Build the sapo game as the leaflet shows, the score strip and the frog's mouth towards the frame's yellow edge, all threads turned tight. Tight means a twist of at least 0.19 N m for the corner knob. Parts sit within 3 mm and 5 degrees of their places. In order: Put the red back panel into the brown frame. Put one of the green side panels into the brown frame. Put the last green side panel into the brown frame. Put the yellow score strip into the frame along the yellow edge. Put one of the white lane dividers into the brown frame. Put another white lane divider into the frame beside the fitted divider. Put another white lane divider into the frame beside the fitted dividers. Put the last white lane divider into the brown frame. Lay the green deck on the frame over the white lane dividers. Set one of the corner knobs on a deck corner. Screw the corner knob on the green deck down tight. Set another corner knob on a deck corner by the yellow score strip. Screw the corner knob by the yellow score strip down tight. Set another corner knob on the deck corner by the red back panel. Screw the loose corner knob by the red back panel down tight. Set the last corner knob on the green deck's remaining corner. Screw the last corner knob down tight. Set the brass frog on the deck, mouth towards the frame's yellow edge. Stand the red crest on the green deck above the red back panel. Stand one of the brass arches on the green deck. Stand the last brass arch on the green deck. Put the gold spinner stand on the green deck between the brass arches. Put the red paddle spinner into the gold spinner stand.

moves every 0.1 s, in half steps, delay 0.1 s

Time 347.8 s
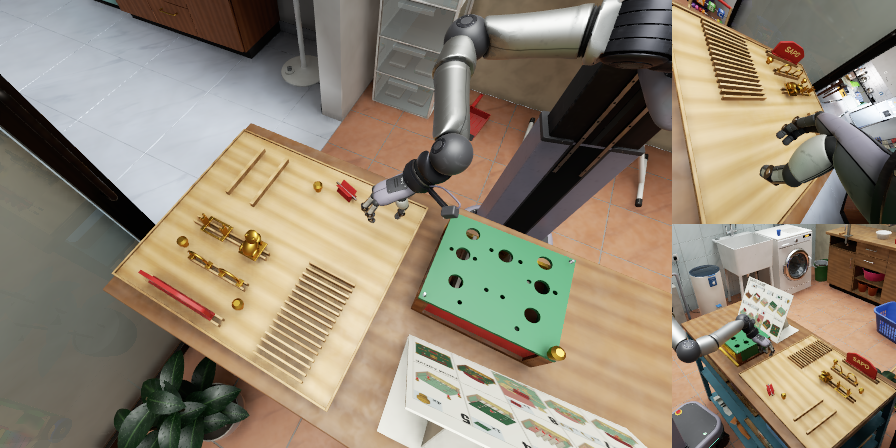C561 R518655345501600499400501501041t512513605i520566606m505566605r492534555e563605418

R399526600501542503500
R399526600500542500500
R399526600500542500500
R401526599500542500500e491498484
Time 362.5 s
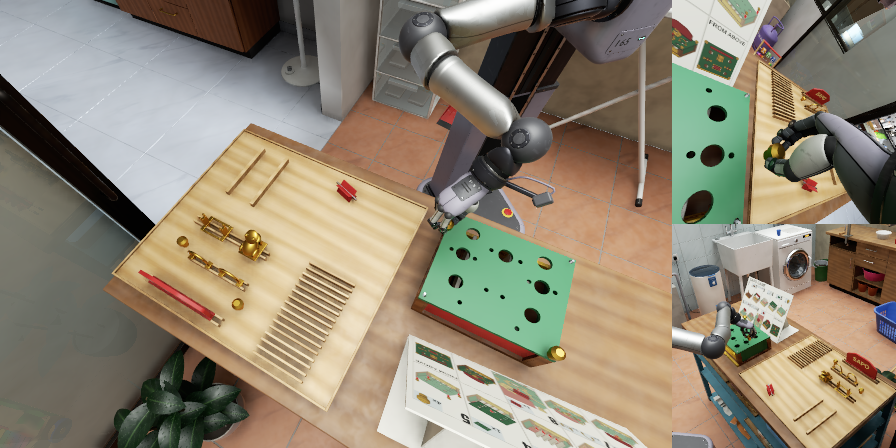C561 R550644331500600500408500460018t512523604i521552605m505554605r492536547e538599410

R619502475500506500500
R628502475500506500500
R632502476502508501500
R632504476
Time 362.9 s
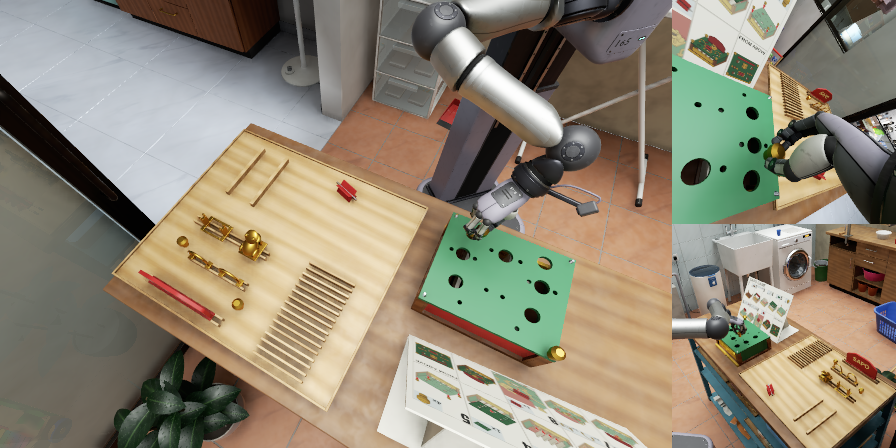C561 R568644327500600500407500462018t512523604i521552605m505554605r492536547e541587395

R632504476502508501500
R634504475
R636504476501506498500i497489497m500492497r500501500
R636504476501506498500e608476409
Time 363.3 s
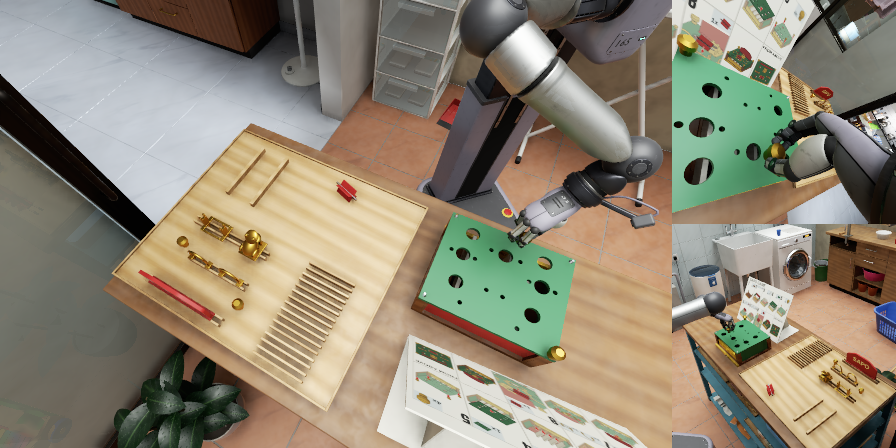C561 R588645323499600501406499466018t512523604i521552605m505554605r492536547e554572376

R633504477501506498500
R625506478500506500500
R598514485
R570522491
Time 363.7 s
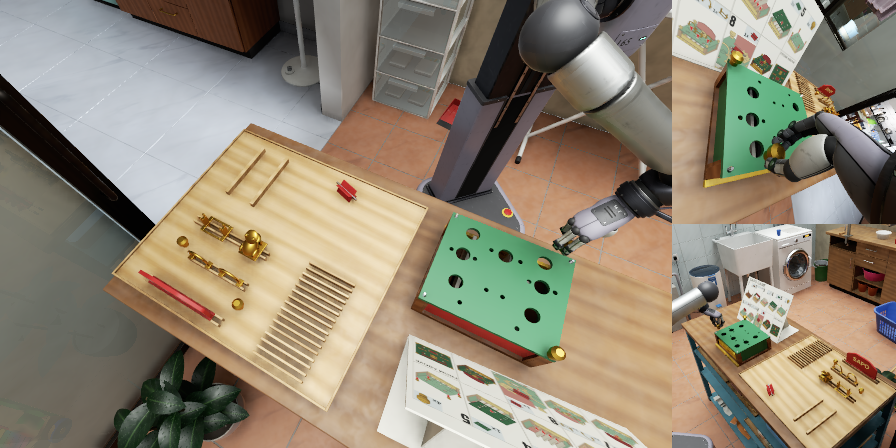C561 R608646319499600501405500469018t512523605i520552606m505554605r492536547e571568362

R538520496499502497500
R518512498
hold
hold
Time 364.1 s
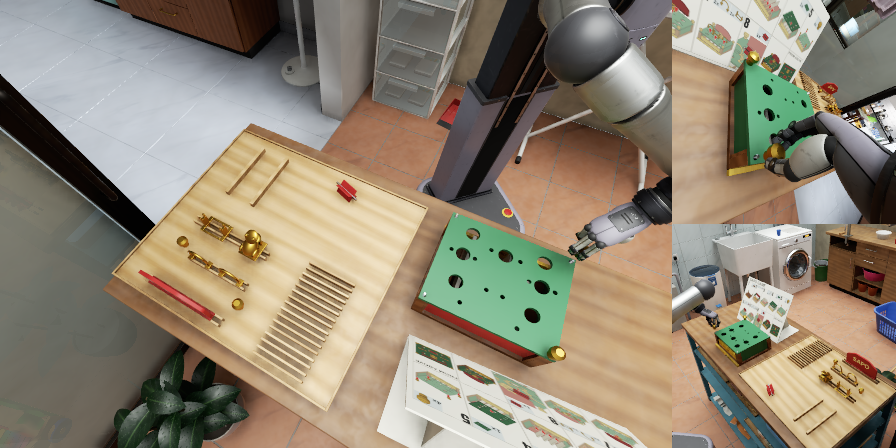C561 R614649318500600501405500470018t512523605i520552606m505554605r492536547e580570358

hold
R502506501
R503514499
R501520496
R502522494
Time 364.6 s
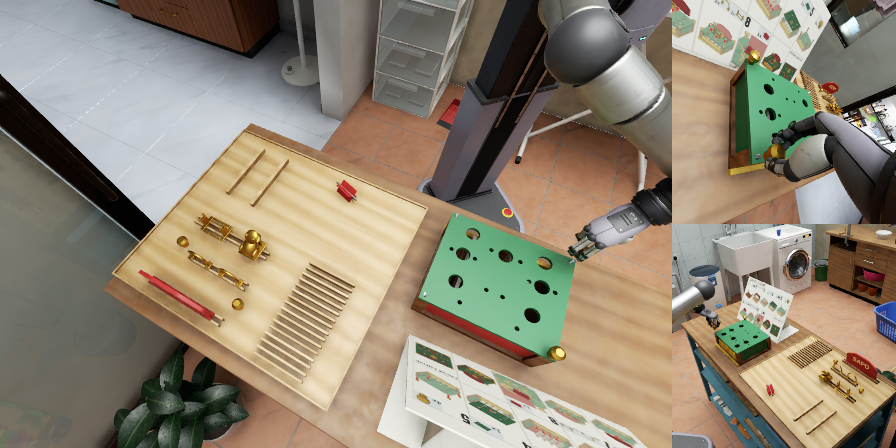C561 R615650318500600501405501470018t512523605i520552606m505554605r492536547e580570358

R503520497
R503516499
R502514501
R501512503
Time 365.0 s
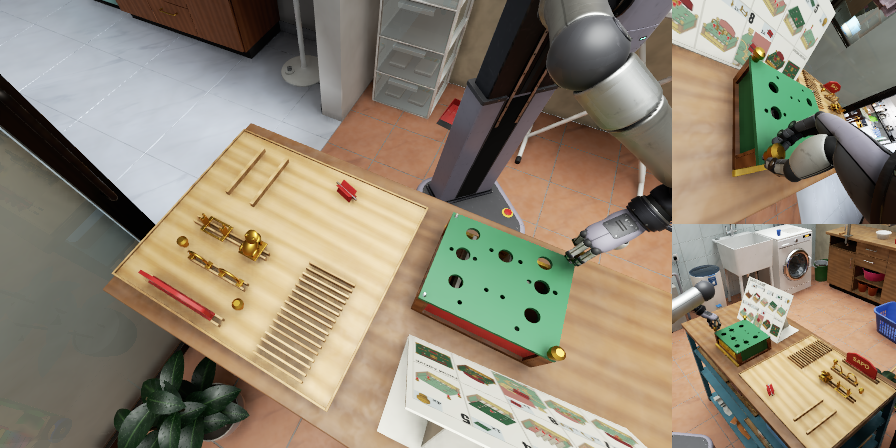C561 R615653317500600501405500470018t512523605i520552606m505554605r492536547e581572357

hold
hold
hold
R503500499500516500500
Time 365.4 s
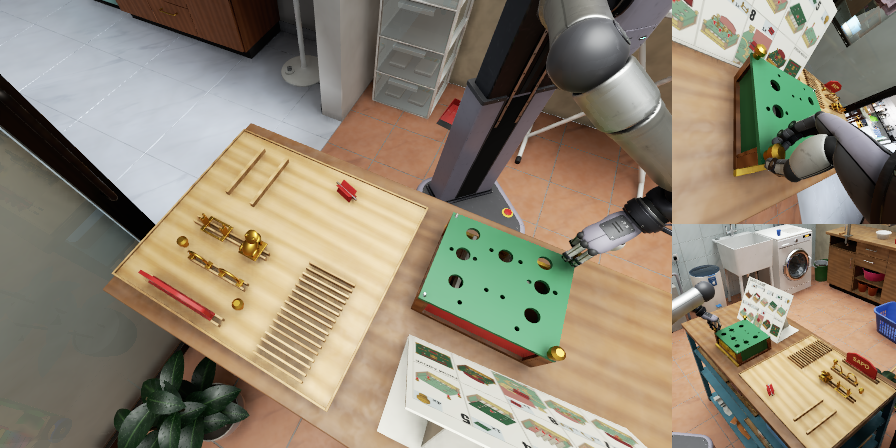C561 R614655317500600500405500470018t512523605i520552606m505554605r492536547e582573356

R502500501500538500500t503516495i498490496m500493497
R500500500500574500500t503515496i498490497
R500500500500604500500i498491497m500494498
R502500501502626501500t504515496
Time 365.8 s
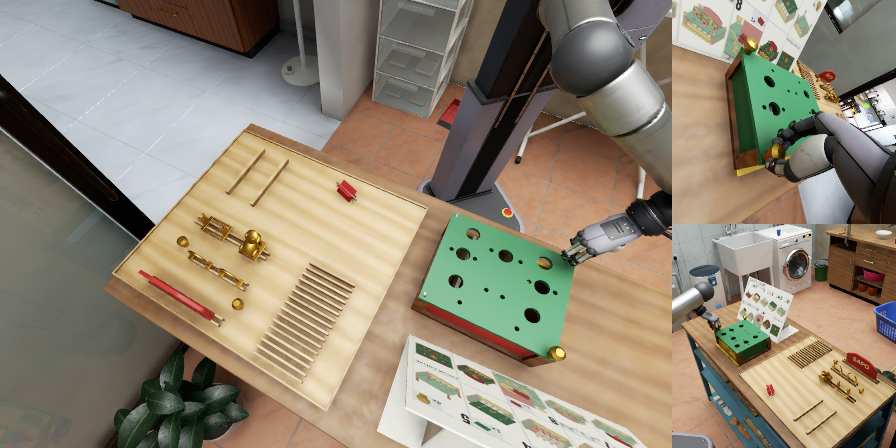C561 R614655317500600500401501486018t512523605i520552606m506554605r492536547e584574356

R501500503502638501500t504514496i499492497
R501500503502642501500
R501500503502644501500
R501500503502644501500
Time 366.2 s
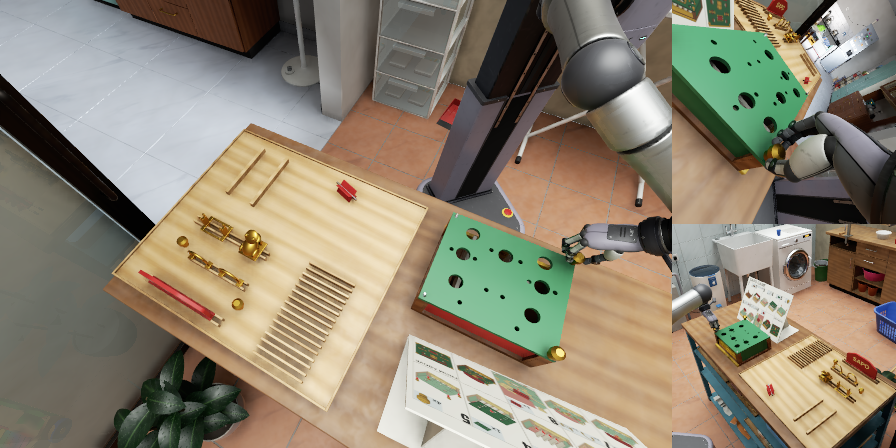C561 R614655317501600500415501552018t511523605i520552606m506554605r492536547e589579353

R503500503502644501500
R503500503502644501500
R503498503500644500500
R503498503502644501500
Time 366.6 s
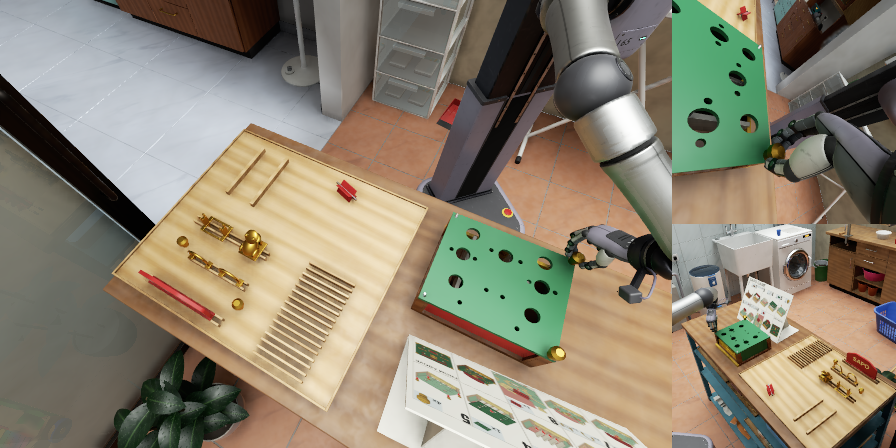C561 R614655317501600500475500597018t513523604i521552606m506554605r492536547e588584353

R503498503502644501500
R503498503502644501500e403504544
R503498503502644501500m499495498
R505498504501644498500
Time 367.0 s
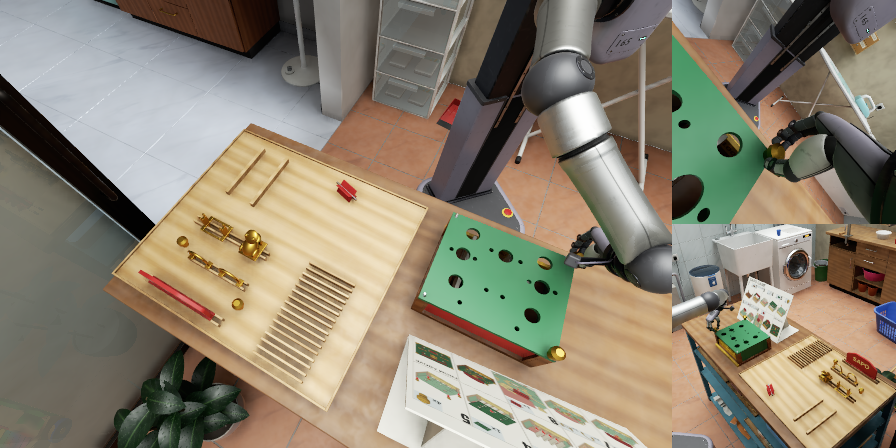C561 R614655318500600499549501587018t513523605i521552606m506554605r492536547e576584357

R506498502501644498500i498492498
R506498502501644498500t502513497m500495498
R506498502501642498500
R506498502501634498500
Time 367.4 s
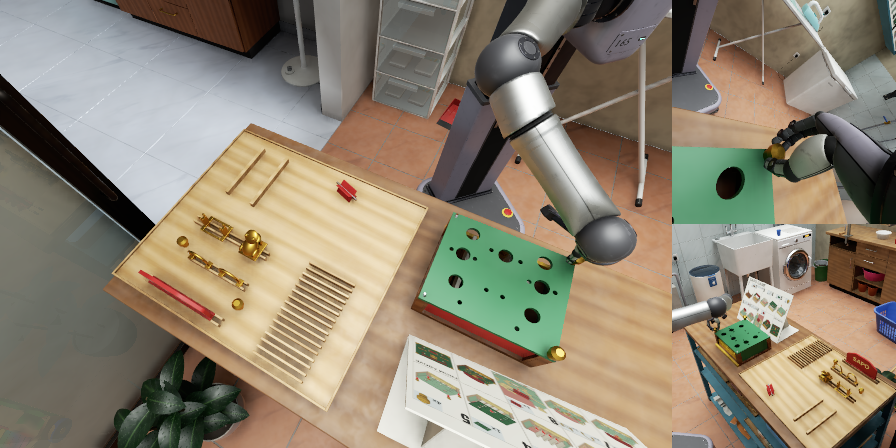C561 R614656318499600499596501528018t513522605i520552606m505554605r492536547e560583368

R506500502501624498500
R506498502499602497500e476464534
R506498502500566496500
hold
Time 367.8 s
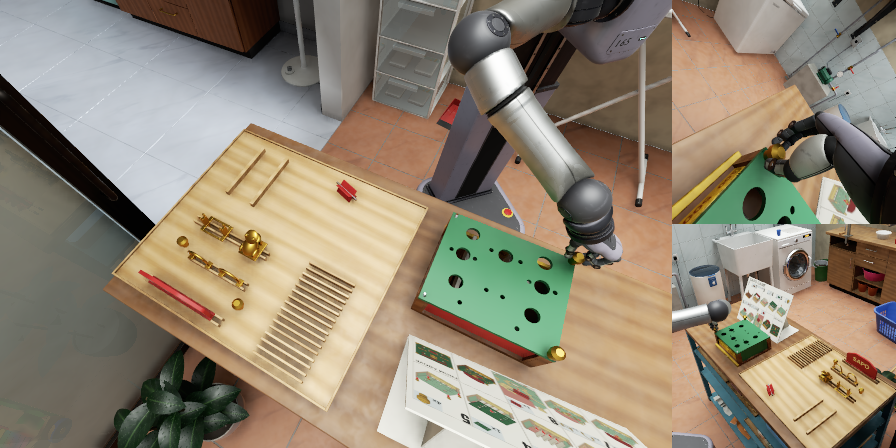C561 R615655318498600500592502461018t512522605i520551606m505554605r492536547e552580377

hold
hold
hold
R504498501499500502500t505514496
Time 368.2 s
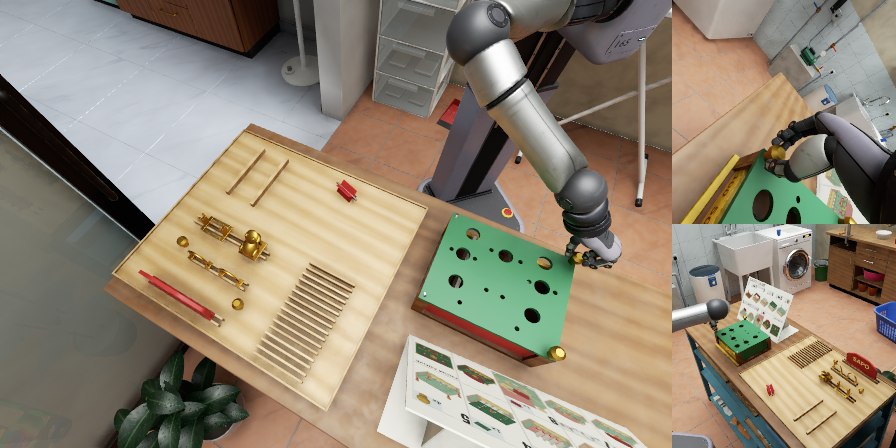C561 R615655318501600500586499448018t511522605i520551606m505554605r492536547e551577378

hold
hold
hold
R503498503499482502500t503508498i499497499m500498499
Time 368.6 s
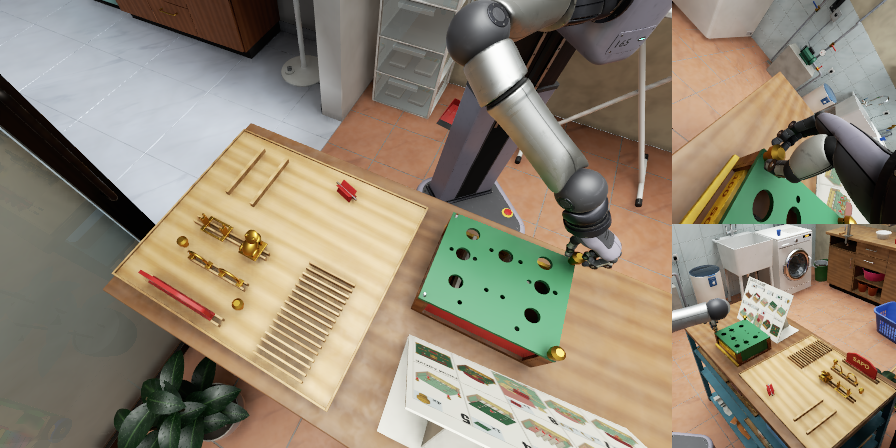C561 R615655317501600500585499448018t512521605i520551606m505554605r492536547e551577378

R503500503499460502500t500501500i500499500m500499500
R501500503500424504500t500499500i500501500m500502500e516528476
R499500502499392502500t500498500i500503500m500503500
R499498502500368500500t500497500i500504500m500504500
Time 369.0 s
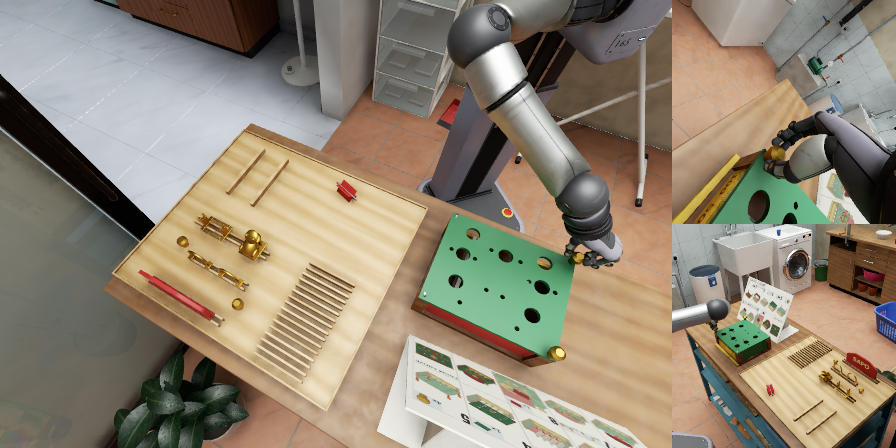C561 R615655318499600500593501462021t512520605i520551606m505554605r492536547e552579377

R500496500500356496500t500496500i500508500m500505500r500499502
R502496501500350496500t500499500i500508499r500498505
R504496501500346496500i500504499m500501500r500498505
R504496501501346496500t501502500i500501500r500499505
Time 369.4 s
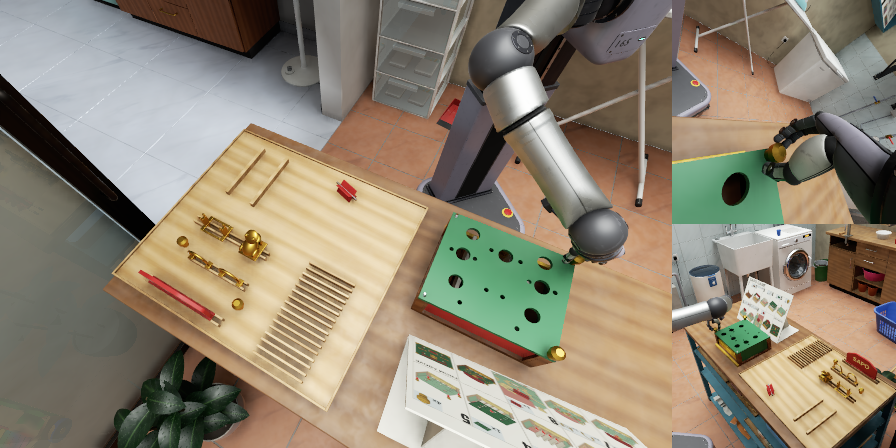C561 R614656318499600499595502533030t512517605i520559606m505560605r492535549e561583367

R502496501501346498500i500499500r500499504
R500498500500348500500
R500498500500348500500
R500498500499348502500r500500501
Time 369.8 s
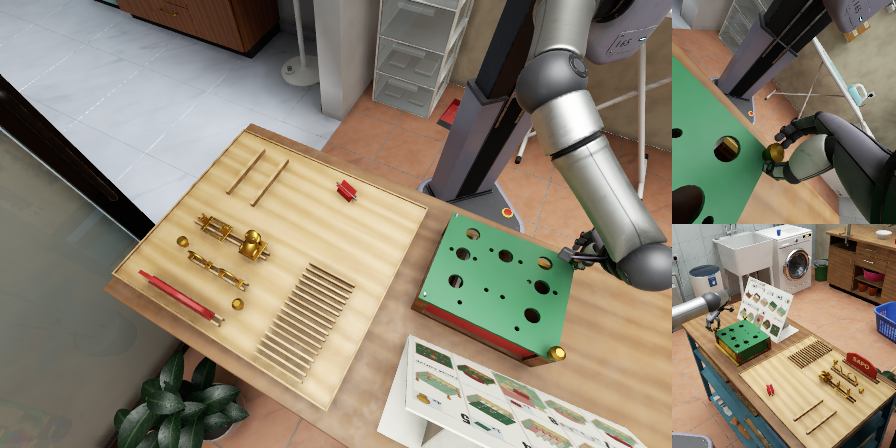C561 R614655318501600499540500591029t513519605i520560605m505559605r492534554e578584357

R500496500499346502500
R499496497499346504500
R499496497499346504500
R501496498499348502500
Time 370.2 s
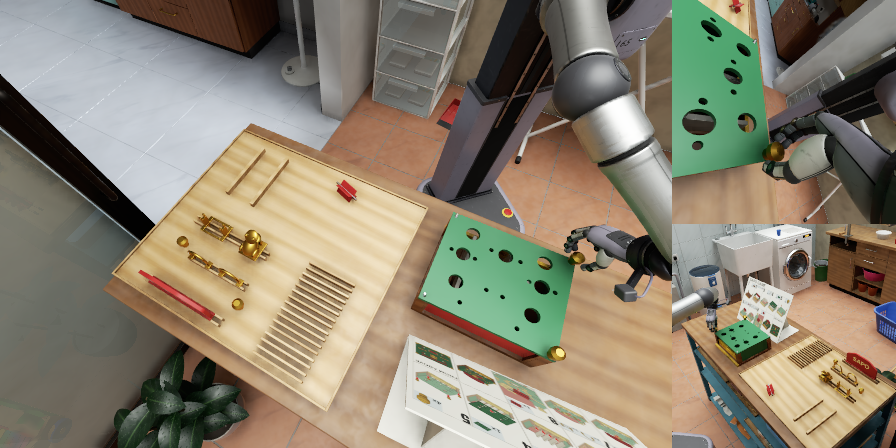C561 R614655317502600500461501592028t513519605i520560605m505559605r492534555e589583353

R502498501499348502500
R502498501500348500500
R501496503500348500500
R503496503500348500500
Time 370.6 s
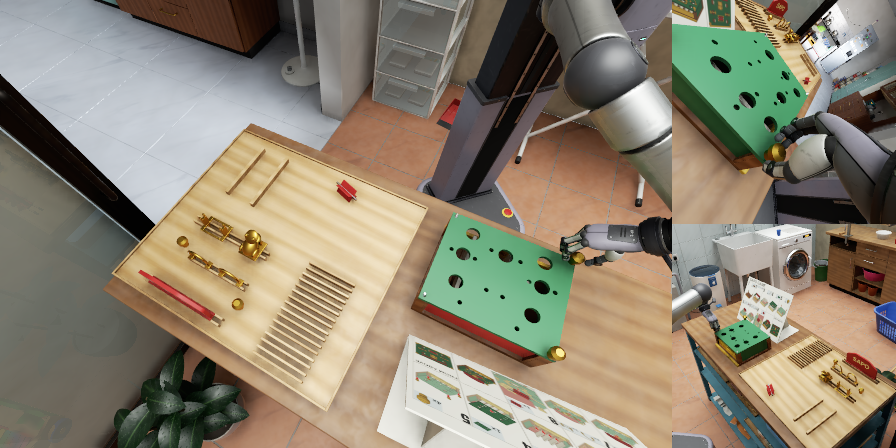C561 R614655317500600500406500534028t513519605i520560605m505559605r492534555e589577354

R503496503500348500500
R505498504500348500500
R505498504498348499500
R505498504498348499500
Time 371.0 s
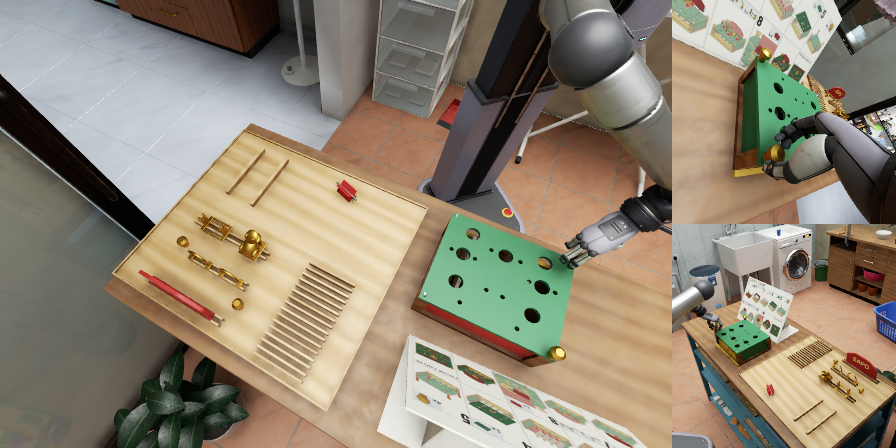C561 R614655317500600501411500455028t513519605i520560605m505559605r492534555e580570358

R505496504498348499500e394498568
R505496504498348499500
R505498504498348499500
R505498504498348499500
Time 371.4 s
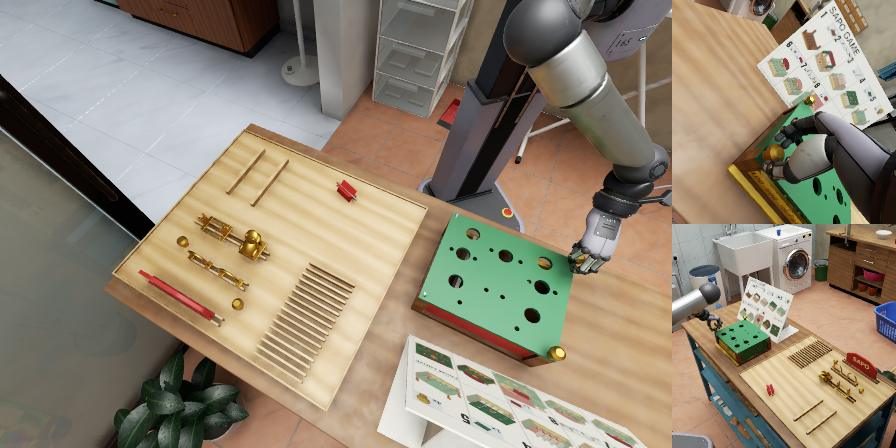C561 R614655317500600501472501404028t513519605i520560605m505559605r492534555e565568367

R505500504499352497500
R503496499497388497500
Re516458502
R498492493496472499500
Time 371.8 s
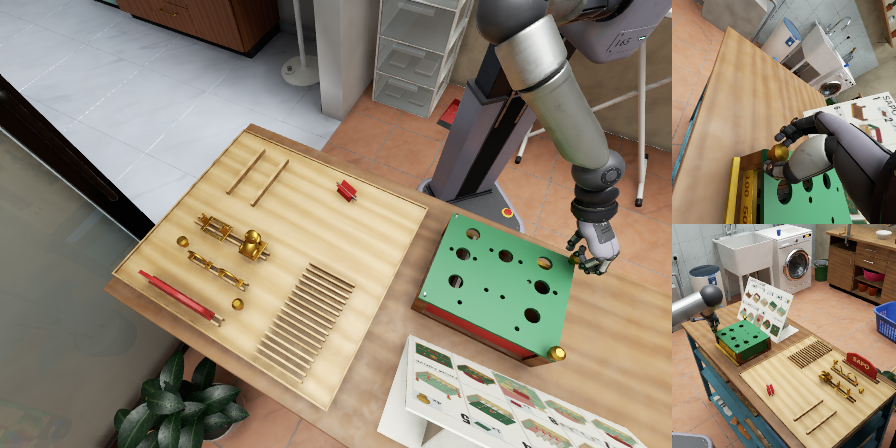C561 R615656318499600502548502412029t513519605i520560605m505559605r492534555e559564374

hold
hold
hold
hold
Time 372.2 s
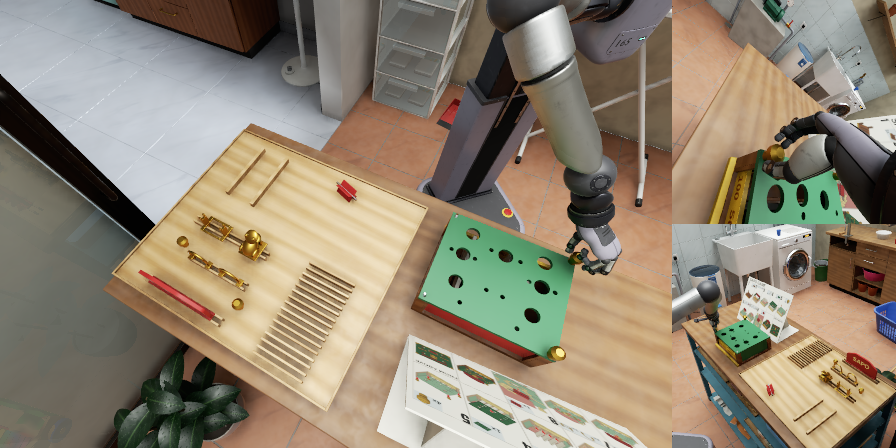C561 R615655317500600500558500419029t513519605i520560605m505559605r492534555e560561374

R502498501500504500500t500504500i500498500m500498500
R502498501500508500500t500506500i500496500m500495500
R501498503500514500500t500501499i500496500
R502498501500524500500t500500499i500496500m500495500
R502500501500544500500i500496500m500495500
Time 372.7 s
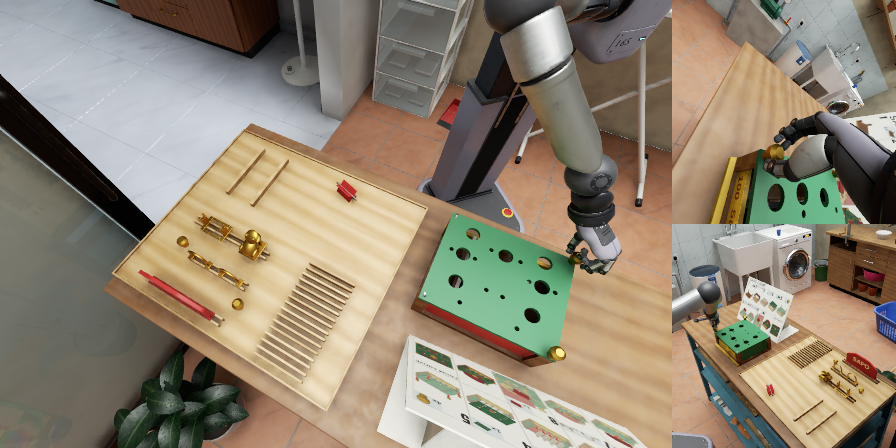C561 R615655317500600500556500417023t513520605i520556605m505556605r492534555e559563374

R502500501500568500500i500496500m501500500
R500498500499598502500i500495500m500501500
R498498499499622502500i500495500
R496498499497638501500t500503500i499499500m499496499e562510440
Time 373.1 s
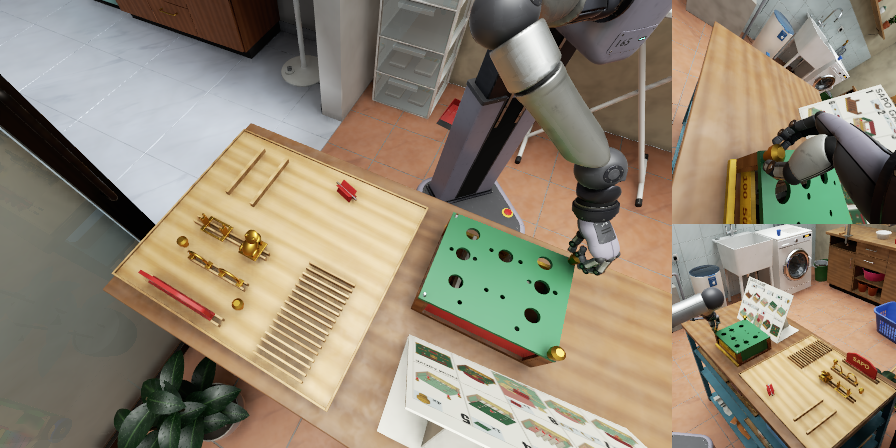C561 R615655317500600501528501404022t513520604i520552605m506555606r492534555e557568374

R498498499497644501500t501508499i499497498m500494498r500500498
R497498501497646501500t501512498i498495498m500493498
R499498502499646504500i499495498m500495498r500500497
R499498504499648504500t501512497i499494498m500494498
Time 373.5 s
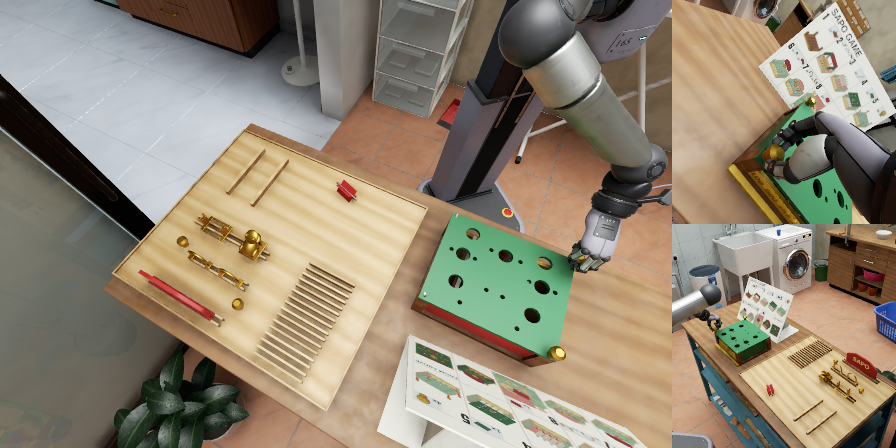C561 R614655317501600501455501410019t512520604i520552605m505553605r492534554e567569365

R499498504499648504500r500500498
R499498504499648502500t502513497r500500498e573532462
R500496504501646503500t502512497i499495499r500500498
R500496504502646501500
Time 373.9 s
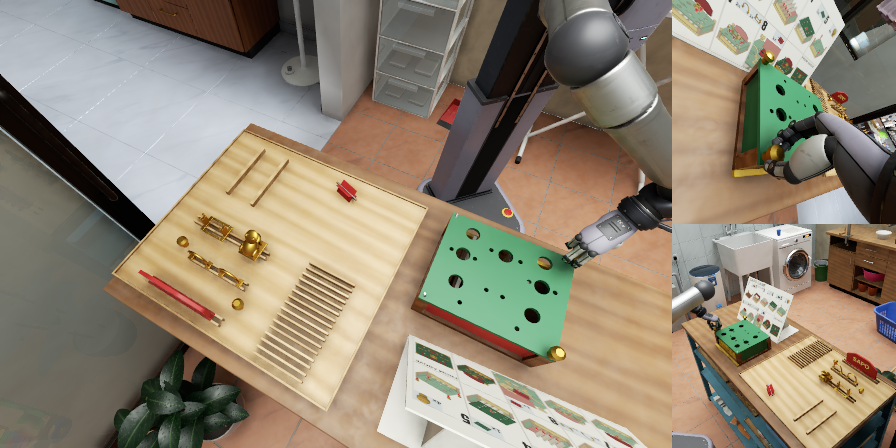C561 R614655317500600500405500469019t512520604i520551605m506552605r492534551e581571357

R502496505502646501500i499496499m499495498r500500498
R503498503500648500500
R503498503499648502500
R503496503499646502500t503512497i499495498r500501499
